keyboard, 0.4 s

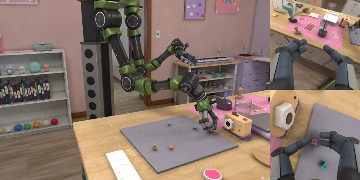R 340 440 855, 23 81 -53, -70 -24 -67, 23, tips 0 -20 130, 12 19 131, -12 19 131. L 395 241 1456, 57 50 -65, -75 0 -66, 44, tips 0 31 145, 12 -30 146, -12 -30 146. Base. Camera 467, 0 28 96, 100 2 0

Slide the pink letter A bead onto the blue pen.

R> f3 w1 L> x1
